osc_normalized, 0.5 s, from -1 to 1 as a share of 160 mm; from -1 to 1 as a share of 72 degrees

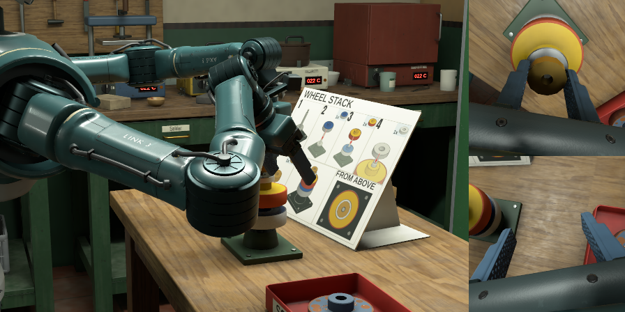R 469 -186 205, 58 18 -79, 30 -95 0, 76. L 504 -6 176, 1 0 -100, 46 -89 1, 40. Base. Camera -119 -1277 513, 40 89 -22, 91 -41 0

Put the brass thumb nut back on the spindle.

[0.000, 0.000, 0.000, 0.000, 0.000, 0.000, -0.39, -0.006, 0.002, -0.001, 0.007, 0.009, -0.816, 0.99, 0.000, 0.000, 0.000]
